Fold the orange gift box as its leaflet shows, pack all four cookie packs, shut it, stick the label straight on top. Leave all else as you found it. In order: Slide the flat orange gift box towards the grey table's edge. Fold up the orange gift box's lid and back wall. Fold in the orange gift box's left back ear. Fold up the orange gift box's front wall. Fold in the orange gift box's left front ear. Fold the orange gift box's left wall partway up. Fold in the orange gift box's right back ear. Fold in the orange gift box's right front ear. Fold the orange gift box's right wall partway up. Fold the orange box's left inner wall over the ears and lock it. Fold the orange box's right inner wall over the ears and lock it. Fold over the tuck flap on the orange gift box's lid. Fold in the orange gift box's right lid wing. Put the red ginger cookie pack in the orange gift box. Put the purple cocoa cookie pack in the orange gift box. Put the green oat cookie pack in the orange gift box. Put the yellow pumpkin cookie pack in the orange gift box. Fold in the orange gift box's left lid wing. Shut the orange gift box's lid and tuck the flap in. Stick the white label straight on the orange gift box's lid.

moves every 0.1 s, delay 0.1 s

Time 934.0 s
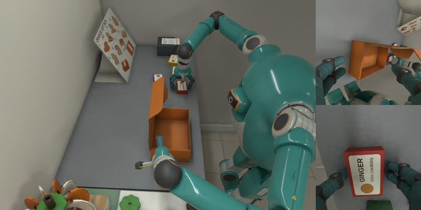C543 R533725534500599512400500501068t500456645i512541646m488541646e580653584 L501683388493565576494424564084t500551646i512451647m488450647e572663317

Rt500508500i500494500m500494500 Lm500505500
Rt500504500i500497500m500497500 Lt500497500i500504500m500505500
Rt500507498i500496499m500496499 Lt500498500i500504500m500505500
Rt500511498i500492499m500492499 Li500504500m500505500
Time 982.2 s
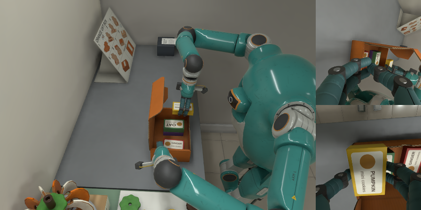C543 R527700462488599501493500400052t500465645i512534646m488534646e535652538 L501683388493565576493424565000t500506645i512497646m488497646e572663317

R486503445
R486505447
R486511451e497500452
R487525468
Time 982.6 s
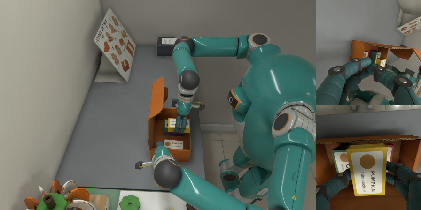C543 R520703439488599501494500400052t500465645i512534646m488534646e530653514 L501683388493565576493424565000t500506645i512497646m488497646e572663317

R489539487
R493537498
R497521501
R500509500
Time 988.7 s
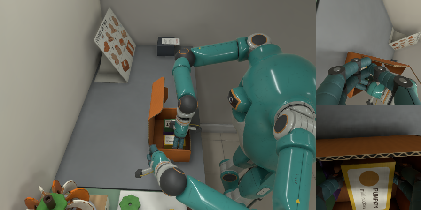C543 R518724433484599499494498400072t500455645i512543646m488543647e531664507 L493688390471555579482416552000t500506645i512497646m488497646e577668315

L471503519502495501500
L485499524
L501500526
Ri500501501 L513499518
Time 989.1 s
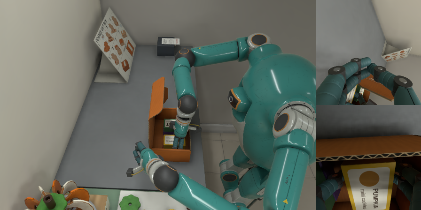C543 R518725433484599499494498400072t500455645i512543646m488543647e531664507 L482691398461550578478413544000t500506645i512497646m488497646e571673319

Ri500502501 L520499508
Rt500500501 L524499501
L525499498
L525499499
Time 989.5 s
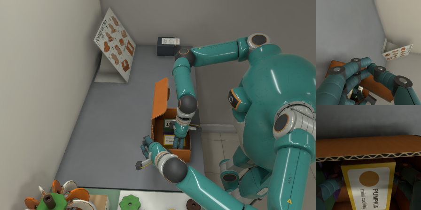C543 R518725433484599499494498400072t500455645i512543646m488543647e531665507 L490691403461550577478413545000t500506645i512497646m488497646e574671317

Ri500502501 L525499500
Rt500501502 L524500502
Ri500503502 L523500505
L520499509
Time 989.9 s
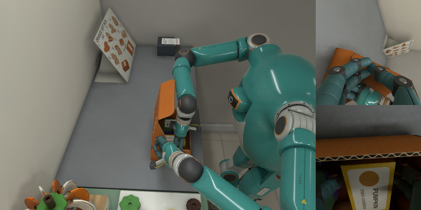C543 R518725433484599499494498400072t500455645i512543646m488543647e531665507 L500691403461550577478413545000t500506645i512497646m488497647e583666313

Rm500501500 L517499514
L511499519
Ri500504501 L504499522
Rm500502500 L497497523
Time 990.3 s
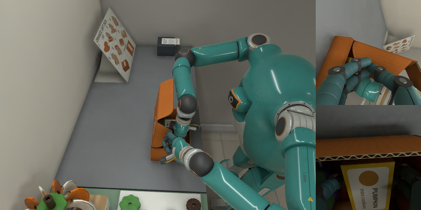C543 R518724433484599499494498400071t500455646i512543647m488543647e531664507 L508691408461550577478413545000t500506645i512497646m488497646e585661312

L492497523
Rt500501500i500505501 L488498523500497499500t500497499i500503499m500502499
L485499522500494499500t500494497i500505497m500505497
L482499520501493500500t500492496i500507497m500507497
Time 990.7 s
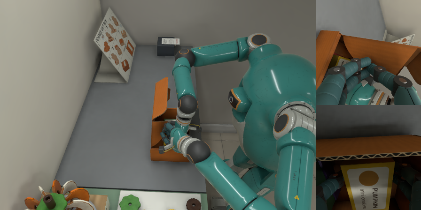C543 R518724433484599499494498400072t500455646i512543647m488543647e531664507 L505690418460550576477414544000t500506645i512497646m488497646e575664315

Rm500502499 L480500517501494500500i500507497m500507497
Rt500502500 L477500514500495500500t500492496m500507497
Ri500506500 L477500511i500507497
L485500506500498500500
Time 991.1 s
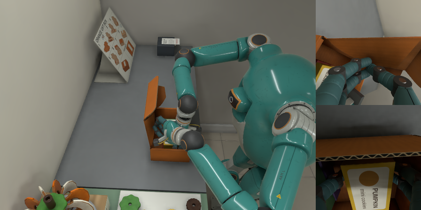C543 R518724433484599499494498400072t500455645i512543647m488543646e531665507 L497689426453550573473413542000t500504644i512498646m488498646e565671322

Rm500502500 L493500502500499500500
Rt500501501i500505501
L498501499
R499501500
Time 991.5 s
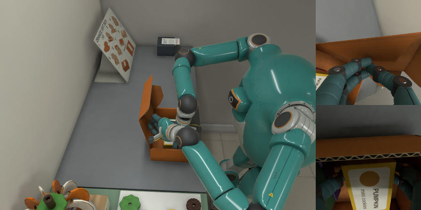C543 R518725433484599499494498400072t500455645i512544646m488545646e531665507 L494689428452550572472413541000t500504644i512498646m488498646e562672324

hold
Ri500504501m500499500 L499500499
Rt500499500i500500501 Lt500493496i500505497m500506497
Rt500499500i500498500
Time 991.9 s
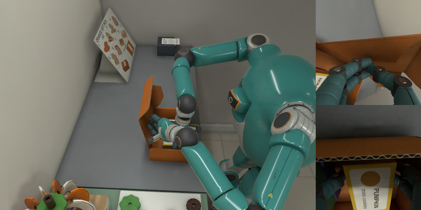C543 R518724433484599499494498400073t500456646i512548647m488545646e531664507 L493689427452550572472413541000t500504644i512498646m488498646e562672324

R500500500i500497500
Ri500496499 Lm500505497
Lt500494496i500505498
hold
